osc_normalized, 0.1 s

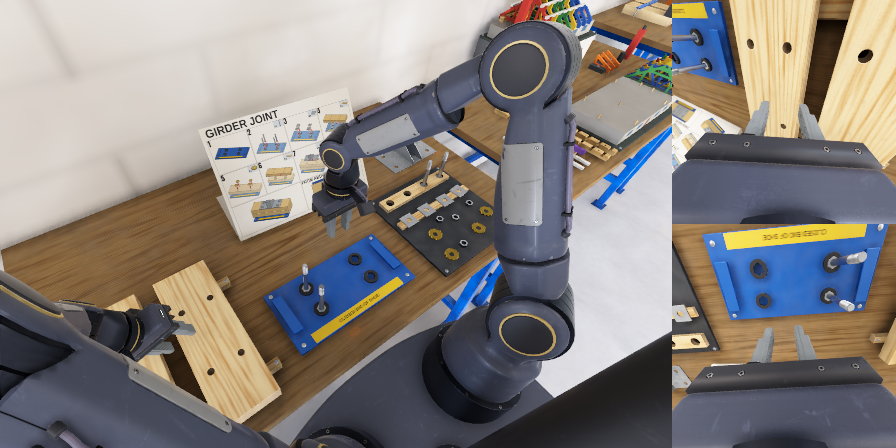R 447 -137 140, 0 0 -100, -1 100 0, 30. L 429 252 97, 11 -42 -90, 5 91 -42, 42. Base. Camera 43 192 760, 51 -41 -76, -59 -80 3

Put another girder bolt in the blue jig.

[0.031, -0.177, 0.005, 0.000, 0.000, 0.000, 0.46, 0.000, 0.000, 0.000, 0.000, 0.000, 0.000, 0.24, 0.000, 0.000, 0.000]
